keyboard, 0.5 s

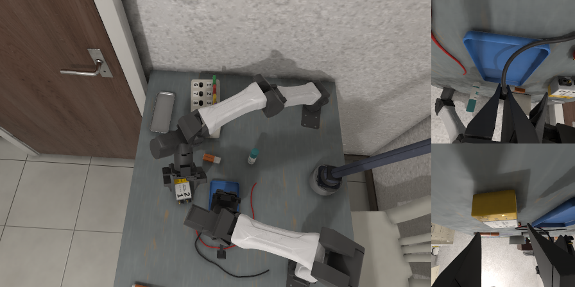R -73 944 240, 1 68 -74, 98 13 14, 75. L 56 935 173, 12 74 67, -98 0 17, 9. Camera 988, 3 92 39, 100 -4 0

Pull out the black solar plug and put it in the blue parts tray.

R> d9 r58 w11 k1 e1 j2 L> d4 f33 w22 x9
